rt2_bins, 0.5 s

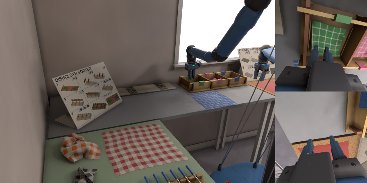R 393 -288 96, 1 0 -100, 100 1 1, 48. L 607 172 90, 4 -15 -99, -1 -99 15, 18. Base. Camera -765 1124 629, 87 -32 -38, -34 -94 0

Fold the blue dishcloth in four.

0 128 128 128 128 128 128 124 111 122 146 153 134 130 176 128 128 128
